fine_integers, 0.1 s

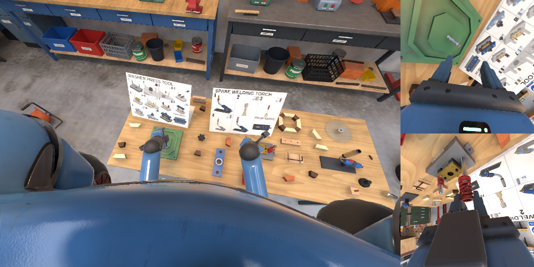R 431 -214 190, 55 -29 -78, 47 88 0, 29. L 421 282 137, 63 12 -77, 71 31 63, 65. Base. Camera 91 11 923, 43 7 -90, 17 -99 0
43083,-21381,18953,6053,24087,-2072,2898,42141,28198,13660,14582,21225,6674,6486,0,0,0

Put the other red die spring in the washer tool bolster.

46103,-23333,18088,7709,23556,-2715,8,42135,28181,13683,14585,21225,6677,6485,1,-11,-1
